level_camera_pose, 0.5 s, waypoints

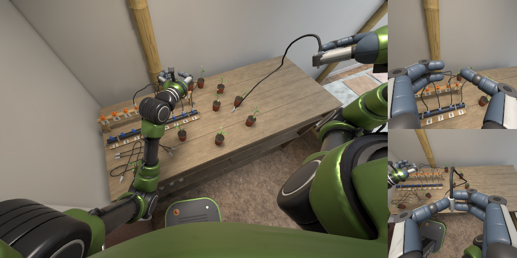R 288 211 326, -29 64 71, 91 -5 42, 4, tips 0 -12 126, 12 9 130, -12 10 130. L -82 410 514, -13 17 98, 99 1 13, 28, tips 0 23 129, 12 -22 131, -12 -22 130. Base. Camera 1707, 0 86 51, 100 0 0
R572553331471564571591495542004t500500500i500500500m500500500 L480602378487517598599501513028t500500500i500500500m500500500 B500500500

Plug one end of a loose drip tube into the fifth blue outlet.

R572553331471564571591495542000t500506498i500493496m500493496 Lt500501500 B500499500
